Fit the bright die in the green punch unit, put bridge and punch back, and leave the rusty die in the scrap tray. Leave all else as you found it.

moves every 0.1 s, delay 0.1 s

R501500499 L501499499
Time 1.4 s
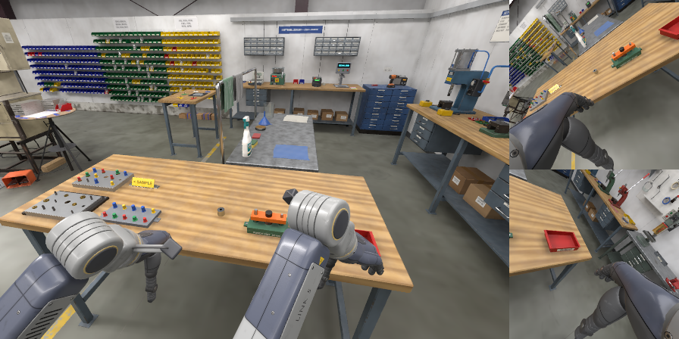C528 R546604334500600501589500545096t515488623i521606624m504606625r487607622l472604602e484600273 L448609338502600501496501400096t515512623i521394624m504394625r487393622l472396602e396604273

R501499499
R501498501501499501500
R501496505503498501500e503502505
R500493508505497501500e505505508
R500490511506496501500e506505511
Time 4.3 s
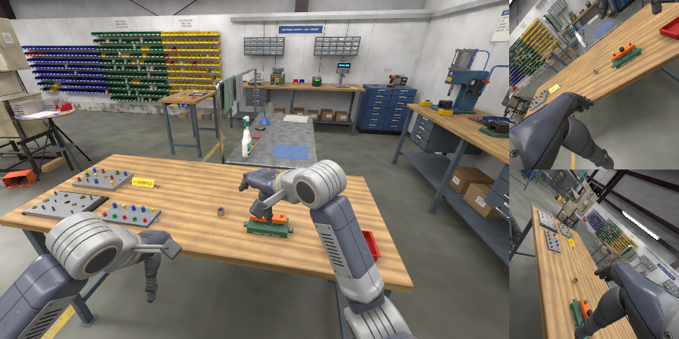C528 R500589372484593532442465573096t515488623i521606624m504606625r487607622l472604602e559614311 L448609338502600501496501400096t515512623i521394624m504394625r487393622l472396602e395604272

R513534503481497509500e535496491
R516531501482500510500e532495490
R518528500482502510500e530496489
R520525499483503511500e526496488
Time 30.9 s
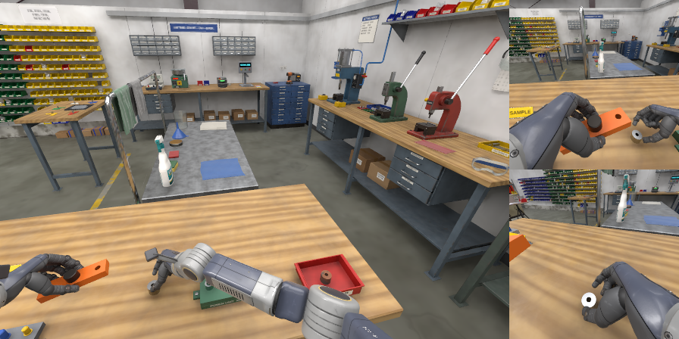C528 R425651362442579481470500595024t515520624i515573625m506543574r490540566l479539559e536610313 L391622342549579536543514411034t515479624i521429626m505430625r488431622l472431609e400625236

R500511497t500499500i500501500m500500501
R501506498
Rr501500500
hold
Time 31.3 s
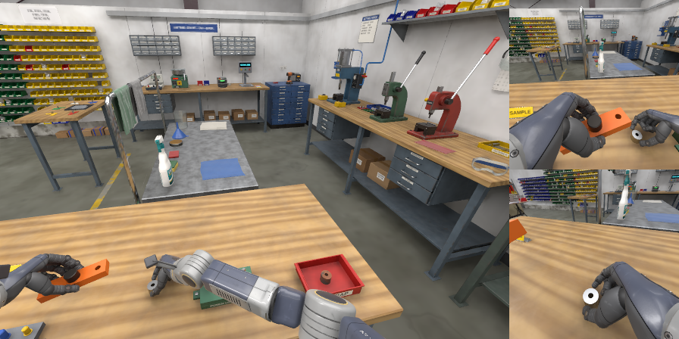C528 R424655362442579481470500595024t515519624i515574625m506543575r490540566l479539559e534611312 L391622342549579536543514411034t515479624i521429626m505430625r488431622l472431609e400625236

Rt500503500i500497500
Rt500505500i500496500
Ri500496500
Rt500503500i500496500
Rt500498500i500496500
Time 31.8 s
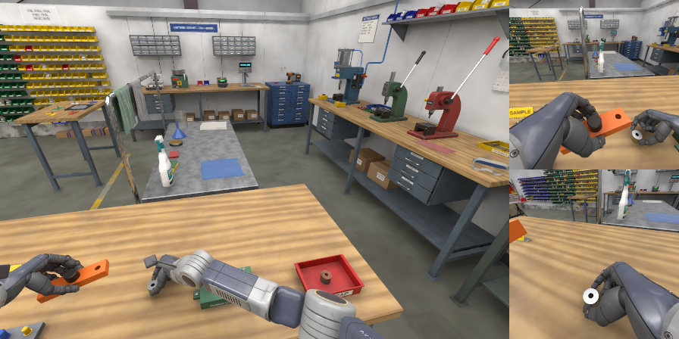C528 R424655362442579481470500595019t515523624i516570625m506543575r491540566l479539559e534611312 L391622342549579536543514411034t515479624i521429626m505430625r488431622l472431609e400625236

Ri500496500
Rt500499500i499500500
Rt500508499i500494498m500500499r500500499l500500499
Rt501515497i502487496m500500497r500500497l500500497
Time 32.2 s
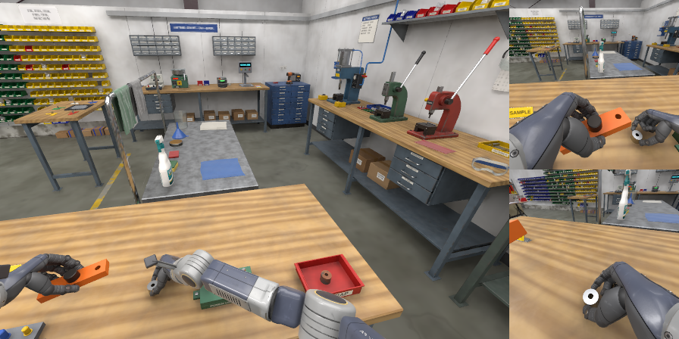C528 R424655362442579481470500595019t515522624i515568625m506543575r491540566l479539559e534611312 L391622342549579536543514411034t515479624i521429626m505430625r488431622l472431609e400625236

Rt501519496i502483495
Rm500500497r500500497l501500497
Rm500500497r499500497
Rm500500497l501501498
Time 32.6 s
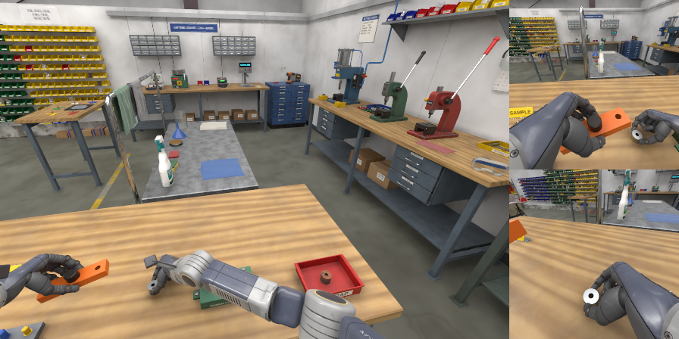C528 R424655362442579481470500595015t515525624i515566625m506543571r491540562l479539556e534611312 L391622342549579536543514411034t515479624i521429626m505430625r488431622l472431609e400625236

Rm500500497r500500497l500500498
Rm500500497l500500498
Rm500500497r500501497l500500498
R502497499
R502493499m500500497l500501498
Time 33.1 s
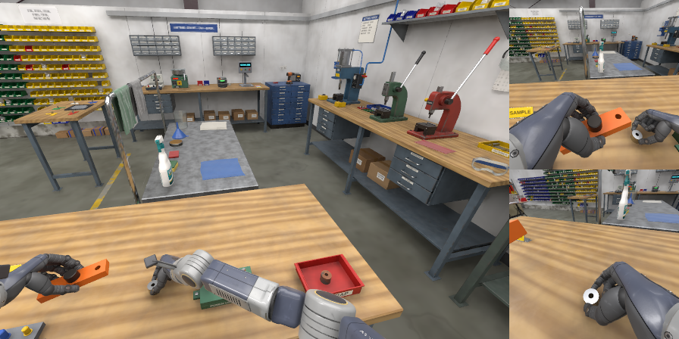C528 R424655362442579481470500595015t515525624i515566625m506544566r490541558l479540553e534611312 L391622342549579536543514411034t515479624i521429626m505430625r488431622l472431609e400625236

R502484499r500501498
R504476499501499500500
R515469499501496500500t503517496i503483495m500501499r500501499l500501499e515492509
R527465499500494501500e526492511
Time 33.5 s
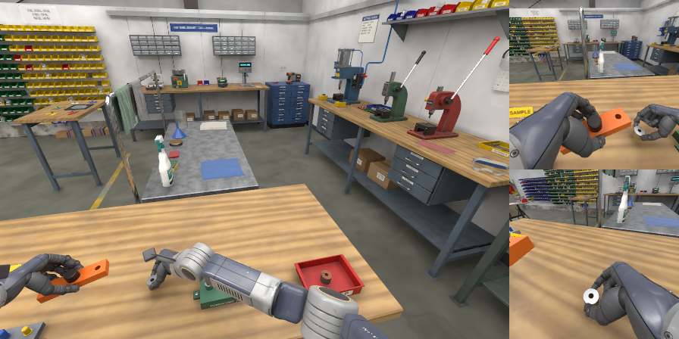C528 R425648362442579481469500595015t514525624i515566625m507544564r490542556l478541551e535610313 L391622342549579536543514411034t515479625i521429626m505430625r488431622l472431609e400625236

R536466500499492501500
R542469500500489500500
R545474500500489500500
R546479500500489500500
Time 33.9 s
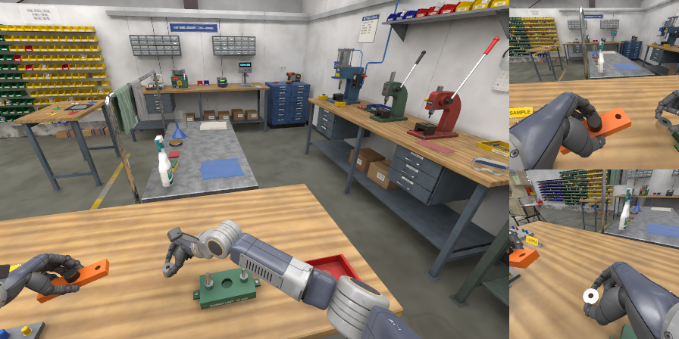C528 R441634362445579474457499590015t515525624i515566625m507544563r490542556l478541551e549608316 L391622342549579536543514411034t515479624i521429626m505430625r488431622l472431609e399625236

R548486500499489500500e532499497
R550492500499489500500e531501494
R551496500500489500500e528503491
R550499500500490501500e524504489
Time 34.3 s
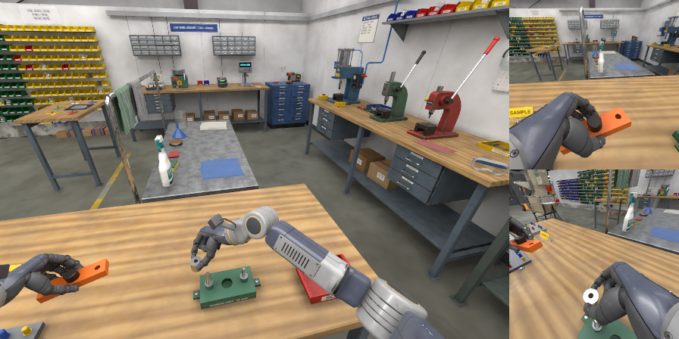C528 R462629362450580466443500582015t515525624i515566625m507544563r490542556l478541551e563608314 L390622342549579536543514411034t515479624i521429626m505430625r488431622l472431609e399625236

R543506500500492501500e518506489
R534513500500493500500e511506491
R519522499e504508493
R507527499e498509494
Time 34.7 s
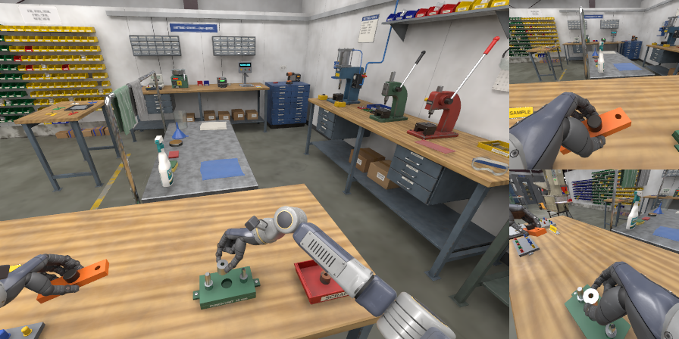C528 R478634363454579461434499575015t515525624i515566625m507544563r490542556l478541551e572611309 L390622342549579536543514411034t515479625i521429626m505430625r488431622l472431609e399625236

R502526499 Lt504461485m499511496l501502500
R501520499500500500500
R501512498
hold
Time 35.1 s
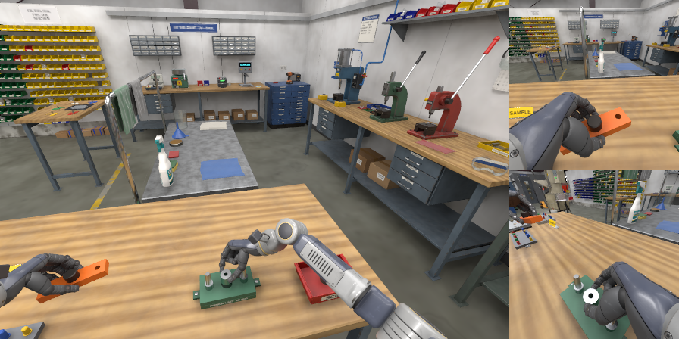C528 R479644363454579460434500575015t515525624i515566625m507544563r490542556l478541551e571615306 L390622342549579536543514411034t515479625i521429626m503430625r488431622l472431609e399625236

R502499499
hold
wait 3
R501502500
R501505501
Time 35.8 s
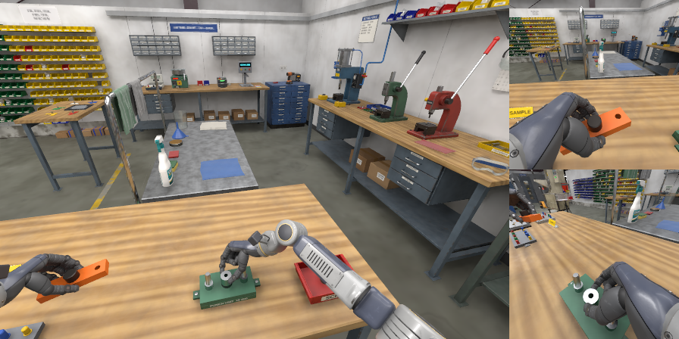C528 R479645363454579460434500575015t515525624i515566625m507544563r490542556l478541551e571616305 L390622342549579536543514411034t515479625i521429626m503430625r488431622l472431609e399625236

R501506500
R502506499
R502505498
R502505499
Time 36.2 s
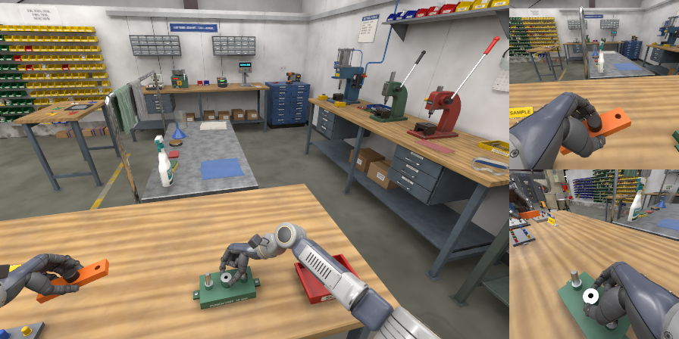C528 R479648363454579460434500575015t515525624i516566625m507544563r490542556l478541551e570616305 L390622342549579536543514411034t515479625i521429626m503430625r488431622l472431609e399625236

R501508499
R500507499
hold
hold
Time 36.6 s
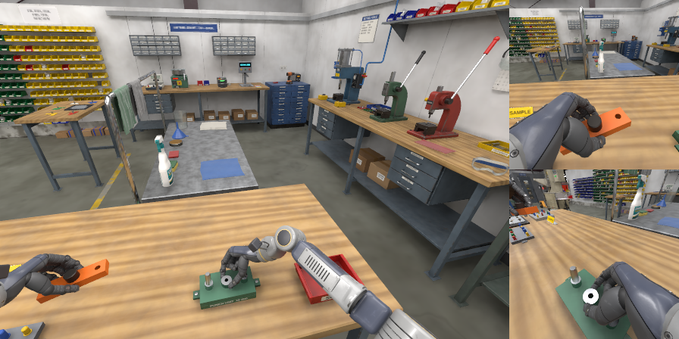C528 R479651363454579460434500575015t516525624i516566625m507544563r490542556l478541551e570617304 L390622342549579536543514411034t515479625i521429626m503430625r488431622l472431609e399625236

Rt501513497i501488497r500501500 L513497501500501501500
Rt500504499i500496499 L526498504500502501500
R502498499t500499500i500501500r500499500 L539499507499503501500
R502497499t500498500i500502500r500499500 L545499509499503502500e506503508
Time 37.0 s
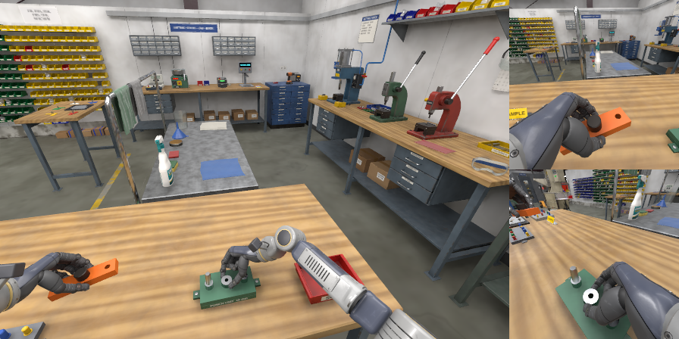C528 R479651364454579460434500575017t515524624i515567625m507544563r490543556l478541551e570617305 L398622344549580535541514410034t515479625i521429626m503430625r488431622l472431609e401626237

R502493499t500497500i500503500 L549499510499504502500e506503509
R501486498t500496500i500504500 L549499510500504502500e505502512
R501476498t500494500i500507500m500499505r500500503l501498502 L550499509500504502500t503461485l499502500e505501514
R502466499i500507500m500500506r500499503l500498505 L550499509499504502500e504500516
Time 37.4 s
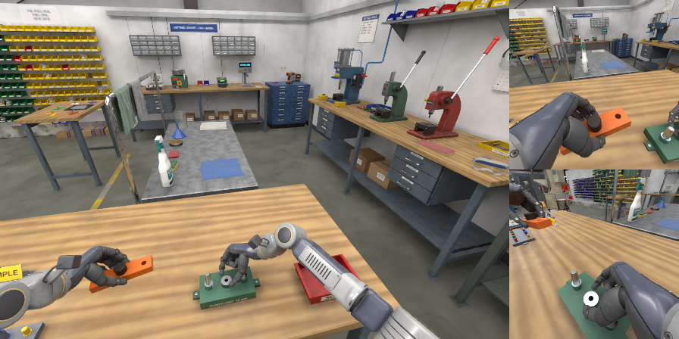C528 R479647363454579460434500575023t515520624i515571625m507544563r490542556l478541551e570617305 L419624349549582531535514407034t515479625i521429626m503430625r488431622l472431609e404627241

R504457500m500500506r500499507l500499504 L549499510499503502500e503498519
R509454500500501500500t500498500i500503500m500500506l500499506 L549499510499503502500e503497521
R527467503499505501500t500490500i500511500m500499505 L548499509499504502500e504496523
R544484507499509502500t500488500i500512500r499500502 L548499509500504502500e505495525
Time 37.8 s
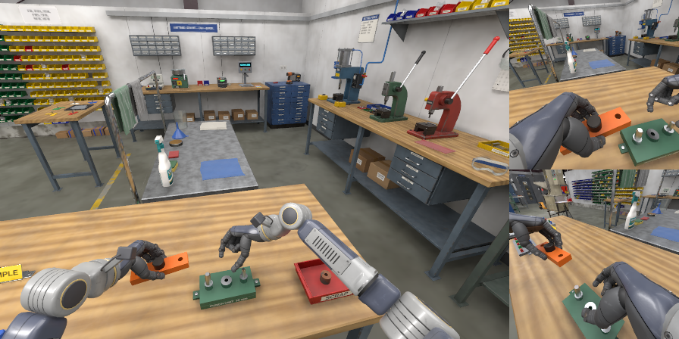C528 R482629364454579461435499576030t515516624i515578625m507544572r491540563l478539557e573611309 L441625354548584527530513405034t515479625i521429626m503430625r488431622l471431609e406627249

R553495508499510502500r499500502e526505481 L549500509500504503500m501510497l501503500e506494527
R554500508499510501500r500500502l501500501e524504480 L550500510499504502500e507492529
R553501508499510501500 L549499510499503502500e509490531
R550500508499510501500 L546500509500503502500e511490530
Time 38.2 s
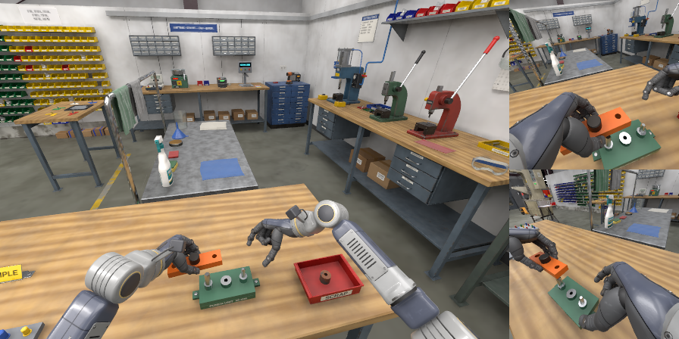C528 R504627369446578468448499585046t515505624i515589625m507543574r490540566l479539559e584612301 L462626358547586522523512404034t515479625i521429626m504430625r488431622l472432609e408625260

R540500506499508501500 L538504507500503502500e512493523
R529499504499506501500 L529508505500502501500e511496515
R515499501 L516512502500501500500
L505513499
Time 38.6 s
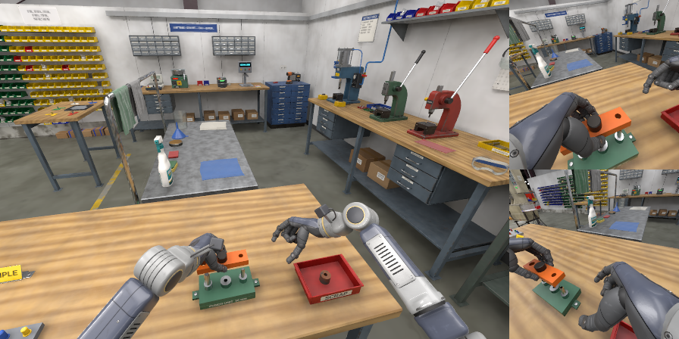C528 R520627372441576473458500591047t515504624i515589625m507543574r490540566l479539560e590614294 L478630362545587520519512403034t515479625i521429626m504430625r488431622l472432609e413622270

L499508498
hold
Lt501461484m501510496
hold
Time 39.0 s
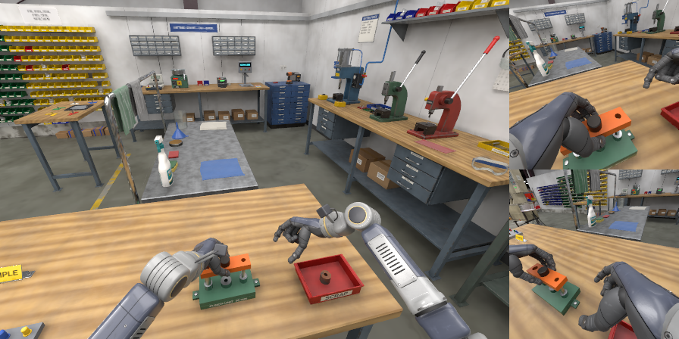C528 R521627372441576473458500591047t515504624i515589625m507543574r490540566l479539560e590614293 L478634362545587520520512403034t515479625i521429626m504430625r488431622l472432609e415624268

hold
hold
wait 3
R498499498 L497497498
hold
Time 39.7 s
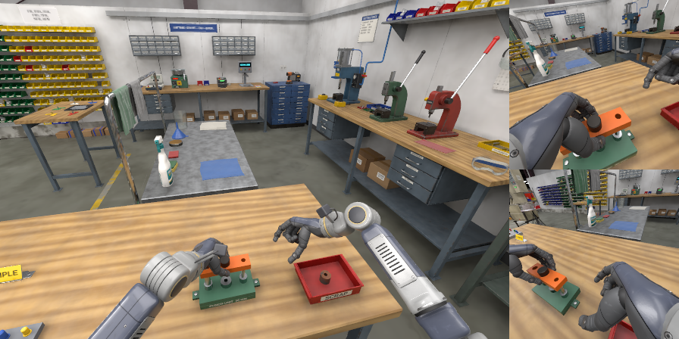C528 R520627372441576473458500591047t515504624i515589625m507543574r490540566l479539560e590614293 L478634362545587520519512403034t515479624i521429626m504430625r488431622l472432609e415624268

R498499498
hold
hold
L499501498500501500500
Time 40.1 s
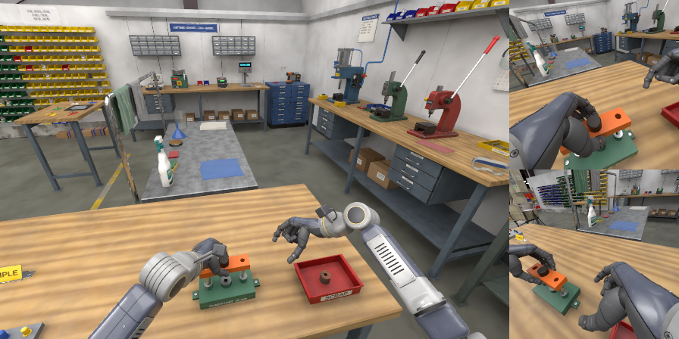C528 R520628372441576473458500591047t515504624i515589625m507543574r490540566l479539560e590614294 L478634362545587520519512403034t515479624i521429626m504430625r488431622l472432609e415624268

L499505499
L498508499
L499508498
L499508498
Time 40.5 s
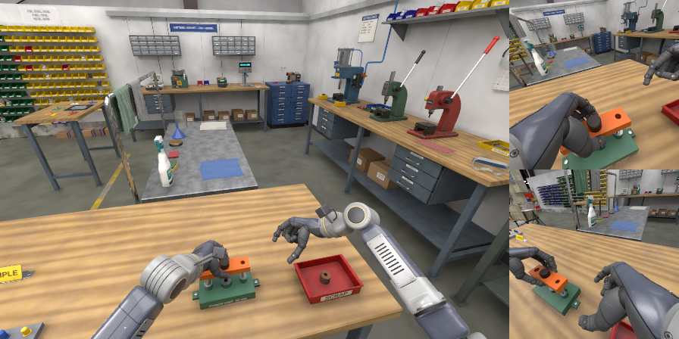C528 R520628372441576473458500591047t515504624i515589625m507543574r490540566l479539560e590614294 L478637362546587519519512402034t515479624i521429626m504430625r488431622l472432609e415625267

L499508498
L498509499
L499511498
L499512498
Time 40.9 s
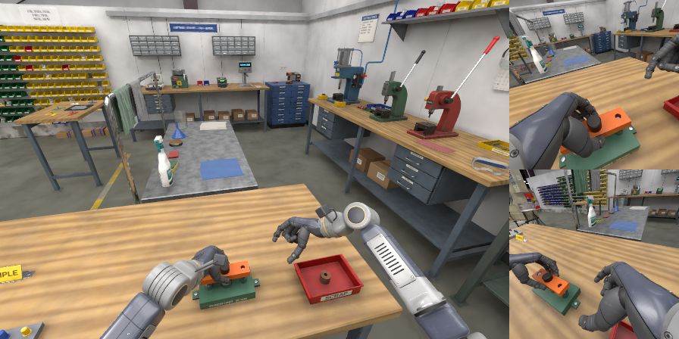C528 R520627372441576473458500591047t515504624i515589625m507543574r490540566l479539560e590614294 L478642362545587519519512402034t515479624i521429626m504430625r488431622l472432609e416627264

L499510498
L499505498
hold
hold
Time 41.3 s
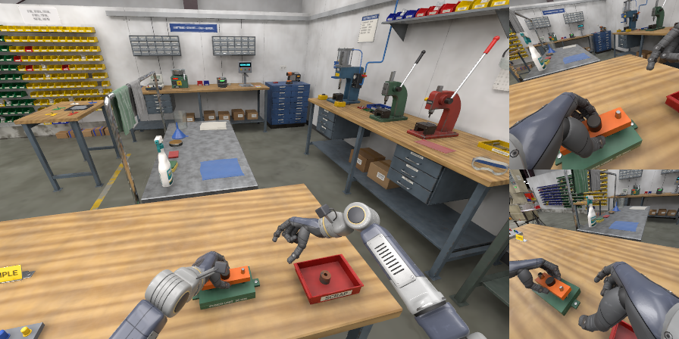C528 R520627372441576473458500591047t515504624i515589625m507543574r490540566l479539560e590614294 L478647362546587520519512403034t515479624i521429626m504430625r488431622l472432609e418629262

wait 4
L500500499t500479495i500510498m500505499r500502500l501501500
L500499499t500501500i500501500m500501500r500501500l500501500
Lt500501500i500498500m500498500r500498500l500498500
L500498498t500502500i500497500m500497500r500497500l500497500e496497503
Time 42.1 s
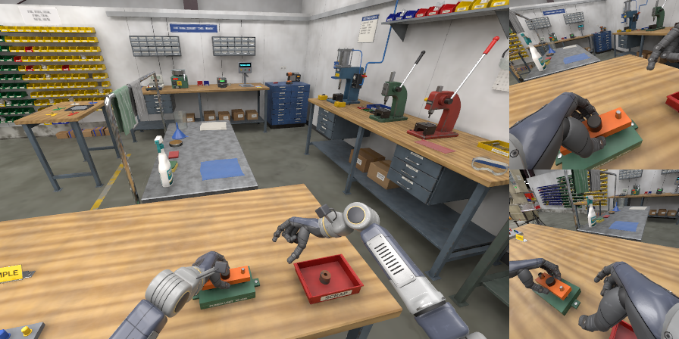C528 R520627372441576473458500591047t515504624i515589625m507543574r490540566l479539560e590614294 L478647363545587520519512403037t515481625i521428626m504430625r488431622l472431609e418629263

Lt500502500i500496500m500496500r500496500l500496500
L499496499t500507500i500493500m500493500r500492500l500489500
L499492499t500513500i500486500m500485500r500487500l500482500
L499487499t500515500i500484500m500483500r500485500l500481498
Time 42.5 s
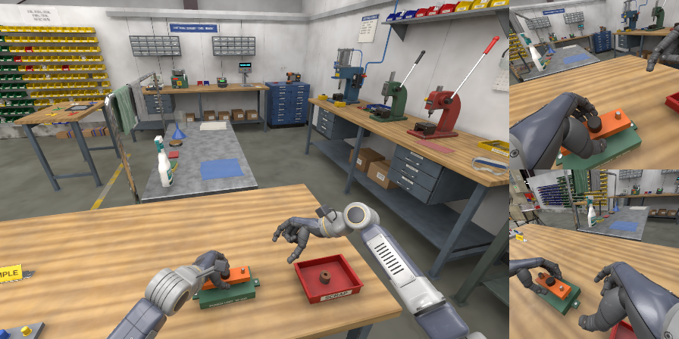C528 R520627372441576473458500591047t515504624i515589625m507543574r490540566l479539560e590614294 L478645362545587520519512403049t515486625i521422626m504423625r488423622l472422610e417628263

L500480499r500487499
L499473498
L493466496500500499500t500501500m500499500
L485463495501500498500r500499500
